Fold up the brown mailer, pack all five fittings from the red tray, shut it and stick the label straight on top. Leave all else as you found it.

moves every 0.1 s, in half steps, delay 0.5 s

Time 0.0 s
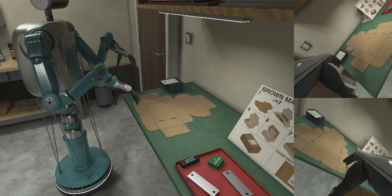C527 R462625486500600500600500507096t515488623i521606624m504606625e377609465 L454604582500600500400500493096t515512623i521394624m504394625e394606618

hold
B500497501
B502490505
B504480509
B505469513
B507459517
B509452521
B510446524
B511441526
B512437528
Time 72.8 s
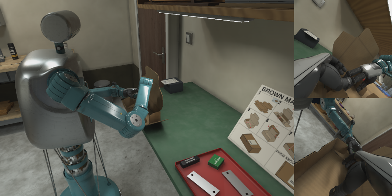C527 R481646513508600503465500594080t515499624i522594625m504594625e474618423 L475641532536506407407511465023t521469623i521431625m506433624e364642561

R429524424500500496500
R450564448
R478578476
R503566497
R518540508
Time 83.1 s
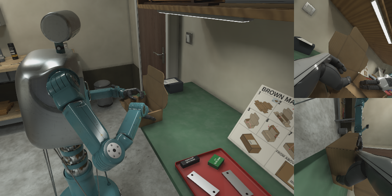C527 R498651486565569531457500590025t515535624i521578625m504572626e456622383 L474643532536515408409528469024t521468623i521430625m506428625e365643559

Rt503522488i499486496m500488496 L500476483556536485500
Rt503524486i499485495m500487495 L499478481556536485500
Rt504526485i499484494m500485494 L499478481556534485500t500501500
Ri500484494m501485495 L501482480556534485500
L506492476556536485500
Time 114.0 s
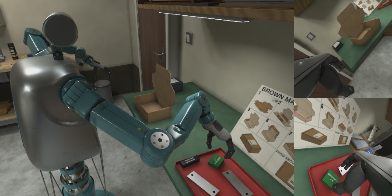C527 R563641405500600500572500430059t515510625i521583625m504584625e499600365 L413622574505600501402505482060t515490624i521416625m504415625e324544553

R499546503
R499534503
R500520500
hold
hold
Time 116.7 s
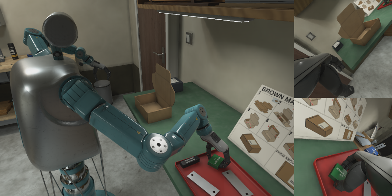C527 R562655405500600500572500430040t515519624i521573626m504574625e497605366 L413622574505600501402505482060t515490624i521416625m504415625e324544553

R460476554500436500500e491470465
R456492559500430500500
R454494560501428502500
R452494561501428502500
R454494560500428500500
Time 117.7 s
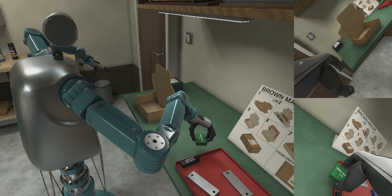C527 R546639426501600499600499509039t515519624i521573626m504574625e494594355 L413622574505600501402505482060t515490624i521416625m504415625e324544553

R457492561501428502500
R455494562500428500500
R455494562500428500500
R456492559503428501500
R456492559501428502500
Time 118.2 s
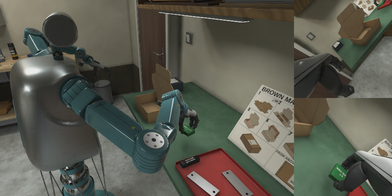C527 R534637441500600500574500567039t515519624i521573626m504574625e494593355 L413622574505600501402505482060t515490624i521416625m504415625e324544553

R455492562500430500500
R455492566500430500500
R451494580500434500500
R451494598500442500500e527516610
R455496611500462500500
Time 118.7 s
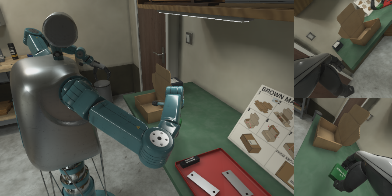C527 R524635455500600500525500597039t515519624i521573626m504574625e498597362 L413622574505600501402505482060t515490624i521416625m504415625e324544553

R460498620500482500500
R463500623500494500500
R467504617
R475538591
R484574560
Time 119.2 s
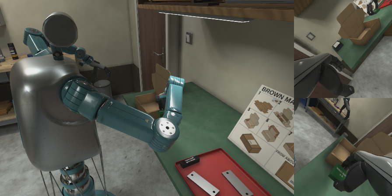C527 R510634479500600500466500594039t515519624i521573626m504574625e506603391 L413622574505600501402505482060t515490624i521416625m504415625e324544553

R493588526
R498582507t502519496m501493497
R502564499
R502542499
R502520499
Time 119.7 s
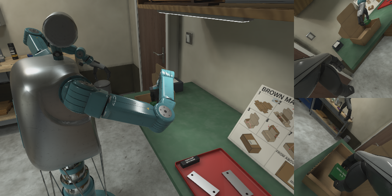C527 R503639504500600499463501593039t515519624i521573626m504574625e504605413 L413622574505600501402505482060t515490624i521416625m504415625e324544553

hold
hold
hold
Rt501510499i500493499m500497500
Rt499500500i500499500m500499500
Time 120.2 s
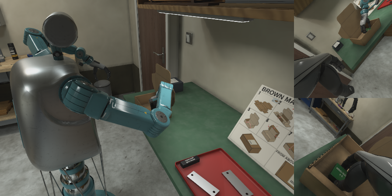C527 R502655506500600500464500593039t516519624i521573626m504574625e499612416 L413622574505600501402505482060t515490624i521416625m504415625e324544553

Rt500499500i500501500m500501500
Rt500499500i500502500m500502500
Rt500499500i500502500m500503500
Rt500498500i500503500m500503500
Rt500496500i500505500m500503500
Rt500497500m500503500
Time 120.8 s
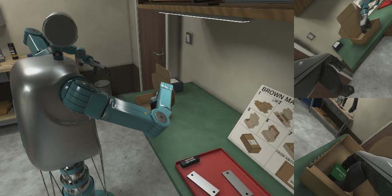C527 R502655506500600500464500593041t516518624i521574626m504574625e499612416 L413622574505600501402505482060t515490624i521416625m504415625e324544553

Rt500499500
hold
hold
hold
R500484500
R499454498
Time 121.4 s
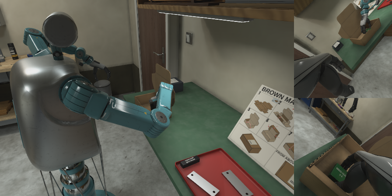C527 R502655506500600500464500593052t515513624i521580626m504580625e499612416 L413622574505600501402505482060t515490624i521416625m504415625e324544553

R500422496
R500400489e525456493
R507412463500506500500
R520446424500514500500
R530480392500520500500
R536496380500522500500
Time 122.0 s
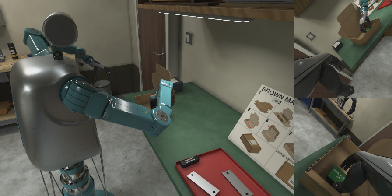C527 R502649506500600500464500593052t515513624i521580626m504580625e500611415 L413622574505600501402505482060t515490624i521416625m504415625e324544553

R528500406499516503500
R514500452499508503500
hold
hold
hold
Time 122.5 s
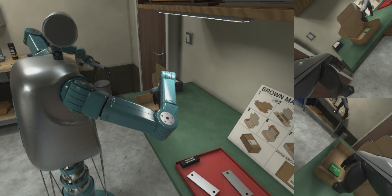C527 R507634489501600501474500597052t515513624i521580626m504580625e506605401 L413622574505600501402505482060t515490624i521416625m504415625e324544553

R513502472500508500500t500498500i500502500m500503500
R526504439500516500500t500492500i500508500m500508500
R539506410500524500500t500487500i500513500m500513500
R546506395500530500500t500483500i500516500m500516500
R549506385500532500500
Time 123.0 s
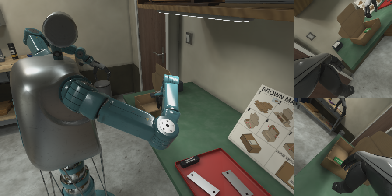C527 R510634480500600500480500598052t515513624i521580626m504580625e505604389 L413622574505600501402505482060t515490624i521416625m504415625e324544553

R549506381498534501500
R551506380498534501500
R552506382500532500500
R552506382500532500500
R552506382500534500500
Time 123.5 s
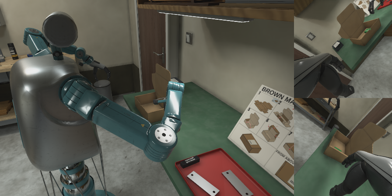C527 R518635460500600501499499600083t515498625i521597626m504596625e501600372 L413622574505600501402505482060t515490624i521416625m504415625e324544553

R552506382500534500500
R553506379498534501500
R551506380498534501500e466434479
R551508380500534500500e470456483
R551506380499534498500e476470488
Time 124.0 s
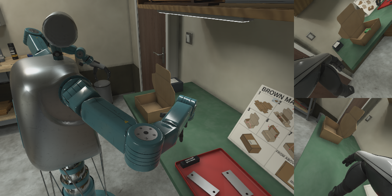C527 R532636429500600501528499596090t515494624i521599626m504599625e490582347 L413622574505600501402505482060t515490624i521416625m504415625e324544553

R551506380497532499500e482478492
R552506382498532501500
R552508382500534500500
R551508380500534500500
R550506383498534501500
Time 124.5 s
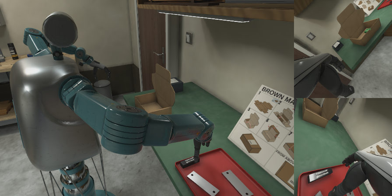C527 R545638398500600501556499583090t515494624i521599626m504599625e481562339 L413622574505600501402505482060t515490624i521416625m504415625e324544553

R546506391498532501500
R542506401497528499500
R534504421499522498500
R524504444499516498500
R512502470
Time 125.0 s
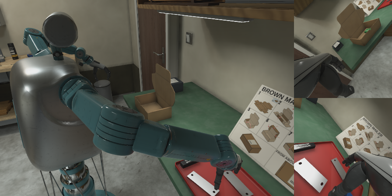C527 R559640367500600501578500562090t515494624i521599626m504599625e478560337 L413622574505600501402505482060t515490624i521416625m504415625e324544553

R505502490
hold
hold
hold
R500520500
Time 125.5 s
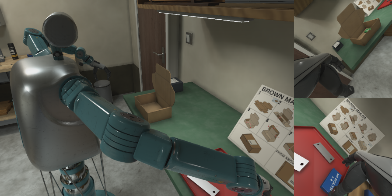C527 R568641346500600501589499545090t515494624i521599626m504599625e481566338 L413622574505600501402505482060t515490624i521416625m504415625e324544553

R500540500500502500500
R500552500
R499552498
R500546500
R500536500
R500520500
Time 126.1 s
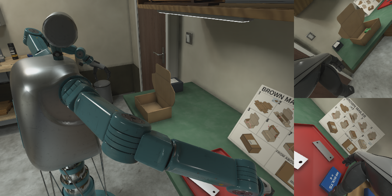C527 R568643346501600500589499545090t515494624i521599626m504599625e482567339 L413622574505600501402505482060t515490624i521416625m504415625e324544553

hold
hold
Rt500502500i500499500m500497500
Rt500505500i500496500m500495500
Rm500495500
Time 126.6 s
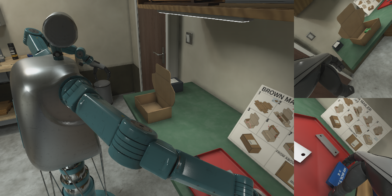C527 R568655346501600500590499544090t515494624i521599626m504599625e485574341 L413622574505600501402505482060t515490624i521416625m504415625e324544553

Rt500504499i500497499m500495500
Rt500504500i500497500m500495500
Rt500505500i500496500m500495500
Rt500506500i500495500m500495500
Rm500499500
Rt500499500i500496500
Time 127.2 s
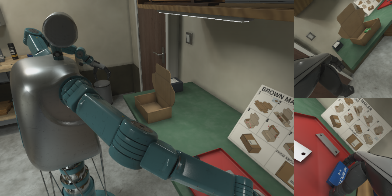C527 R568655346501600500590499544081t515499625i521595626m504594625e485574341 L413622574505600501402505482060t515490624i521416625m504415625e324544553

Rt500508500m500497500
Rt500516500i500492500m500494499
Rt501523499i500489500m500493499
Ri500488500
Rt501523499i500487500m500491500
Rt501522499
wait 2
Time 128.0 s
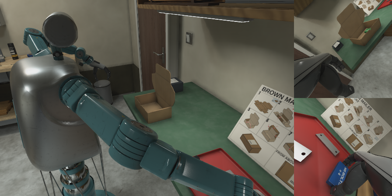C527 R568655346501600500590499544070t515504624i521589625m504590625e485574341 L413622574505600501402505482060t515490624i521416625m504415625e324544553

R500476500
R499450503
R490432523
R477430552501502502500
R465450582
R455476602500502500500
R453492608500502500500e500428517
R454492603e514428531
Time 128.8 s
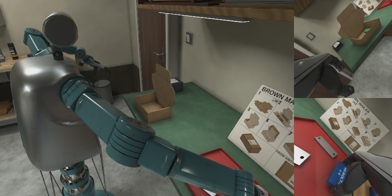C527 R568649346501600500590499544069t516505624i521589625m504589625e484571340 L413622574505600501402505482060t515490624i521416625m504415625e324544553

R459494595501502502500e521438537
R462496587e514462527
R464496580503502501500e500500500
R463496583e493532481
R458494597503502501500
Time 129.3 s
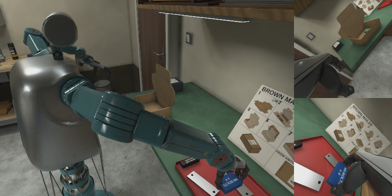C527 R557639371501600499590500543069t516505624i521589625m504589625e480550341 L413622574505600501402505482060t515490624i521416625m504415625e324544553

R453494612502502499500
R448492618500502500500
R448492618500502500500
R448492616500502500500
R450494615500504500500
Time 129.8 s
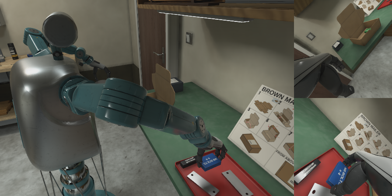C527 R546638394499600500591501542069t516505624i521589625m504589625e481551341 L413622573505600501402505482060t515490624i521416625m504415625e324544553

R450494615e541672574
R448492618500502500500e543646608
R447492619500502500500e541614626
R447492619e537588636
R447494619e530566642
